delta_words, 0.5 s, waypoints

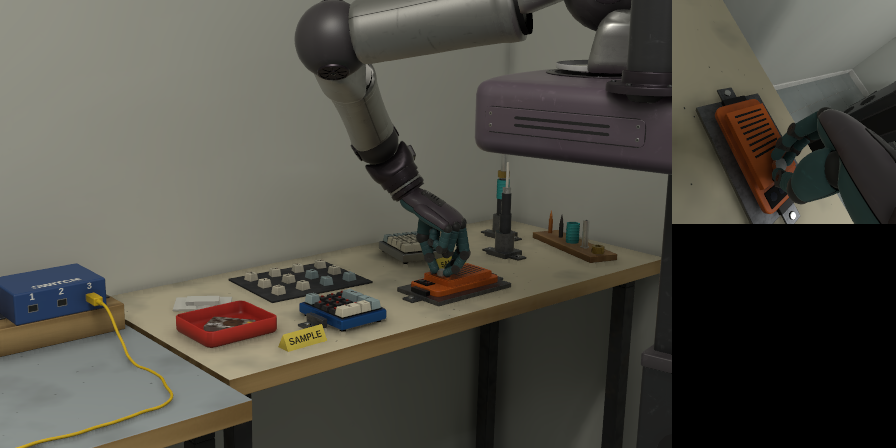R 175 447 1544, 0 100 1, 94 1 -34, 7, tips 13 37 123, 24 57 124, 6 59 125, -10 43 56, -22 41 51. Base. Camera 1311, 0 24 97, 100 0 0

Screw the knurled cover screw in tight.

R right 2 away 2 cw 61 close 7t501508497i499497499m500495498r500500500l501499501 B500500500
